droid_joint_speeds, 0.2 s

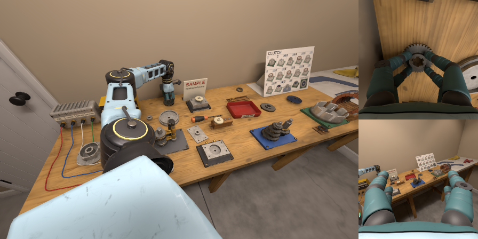R joints 17 58 58 120 -59 86 -92, 335 -337 1349, 67 74 -7, 73 -68 -9, 112, tips 19 -66 131, 19 66 131, -19 66 131, -19 -66 131. L joints 67 86 -76 59 -87 81 -126, 370 672 907, 0 0 -100, -14 -99 0, 23, tips 18 20 131, 19 -20 131, -19 -21 131, -19 21 131. Torso joints 694. Base. Head 59 46. Camera 93 70 1395, 36 60 -72, 86 -51 0

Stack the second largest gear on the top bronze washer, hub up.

[0.00, 0.00, 0.00, 0.00, 0.00, 0.00, 0.00, 0.00, 0.000, 0.000, 0.000, 0.000, 0.000, 0.000, 0.000, 0.000, 0.000, 0.000, 0.000, 0.000, 0.00, -0.01, 0.00, -0.01, 0.00, 0.00, 0.00, 0.86, 0.000, -0.017, 0.000, 0.000, 0.014, 0.000, 0.000, 0.011, 0.000, 0.000, -0.011, 0.000, 0.000, 0.000, 0.000, 0.00, 0.00, 0.00]
